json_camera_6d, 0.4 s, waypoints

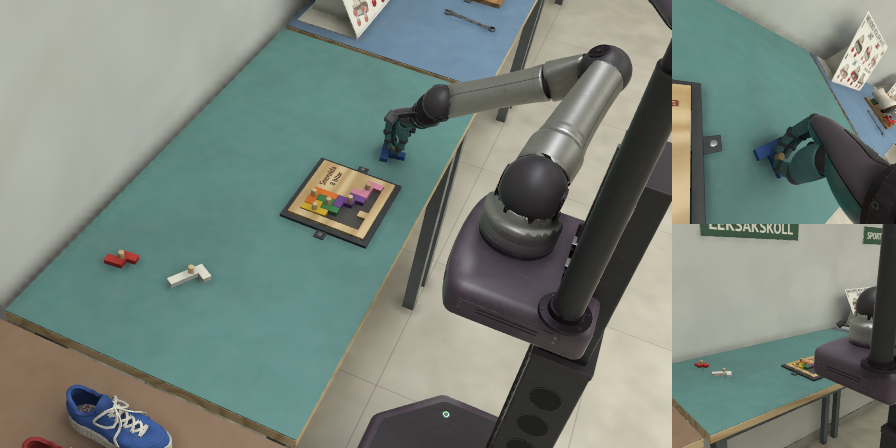R 142 -185 1995, -11 72 69, -41 -66 62, 7, tips 15 35 125, 24 57 126, 7 57 126, -10 40 66, -22 39 60. Base. Camera 1256, 11 -72 -69
{"arm": {"position": [0.142, -0.185, 1.995], "rotation": [-0.904, 0.216, -0.369, -0.413, -0.663, 0.625], "gripper": 0.007, "thumb": [0.015, 0.035, 0.125], "index": [0.024, 0.057, 0.126], "middle": [0.007, 0.057, 0.126], "ring": [-0.010, 0.040, 0.066], "little": [-0.022, 0.039, 0.060]}, "base": [0.000, 0.000, 0.000]}

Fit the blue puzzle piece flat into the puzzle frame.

{"arm": {"position": [0.142, -0.189, 1.992], "rotation": [-0.904, 0.216, -0.369, -0.413, -0.663, 0.624], "gripper": 0.000, "thumb": [0.016, 0.039, 0.124], "index": [0.024, 0.054, 0.126], "middle": [0.007, 0.055, 0.125], "ring": [-0.010, 0.041, 0.064], "little": [-0.021, 0.040, 0.058]}, "base": [0.000, 0.000, 0.000]}
